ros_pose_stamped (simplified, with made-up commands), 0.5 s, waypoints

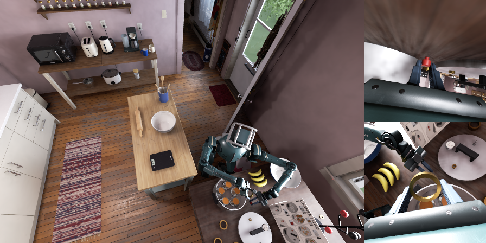R 443 117 230, 11 61 -79, 98 -18 0, 67. L 475 220 38, 42 -68 -60, 85 53 0, 18. Base. Camera 744 -439 1565, -55 -6 -83, -18 98 4
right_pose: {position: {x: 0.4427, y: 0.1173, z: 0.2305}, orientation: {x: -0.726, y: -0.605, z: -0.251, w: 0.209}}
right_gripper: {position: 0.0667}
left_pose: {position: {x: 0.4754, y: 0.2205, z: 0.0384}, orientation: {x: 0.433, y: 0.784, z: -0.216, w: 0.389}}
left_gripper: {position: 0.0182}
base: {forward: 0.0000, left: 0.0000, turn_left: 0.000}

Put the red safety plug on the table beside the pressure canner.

right_pose: {position: {x: 0.4428, y: 0.1174, z: 0.2305}, orientation: {x: -0.726, y: -0.605, z: -0.251, w: 0.209}}
right_gripper: {position: 0.0572}
left_pose: {position: {x: 0.4754, y: 0.2203, z: 0.0201}, orientation: {x: 0.433, y: 0.784, z: -0.216, w: 0.389}}
left_gripper: {position: 0.0093}
base: {forward: -0.0001, left: 0.0000, turn_left: 0.000}
